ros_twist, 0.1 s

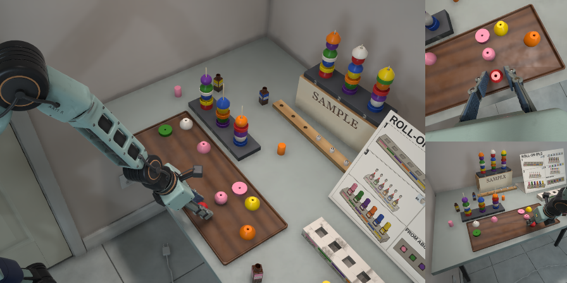R 591 -160 35, 49 -8 -87, -17 -99 0, 45. Camera 197 -749 1091, 39 53 -75, 80 -60 -1

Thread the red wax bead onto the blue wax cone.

twist: {linear: {x: 0.000, y: 0.000, z: 0.000}, angular: {x: 0.00, y: 0.00, z: -0.04}}
gripper: {position: 0.045}
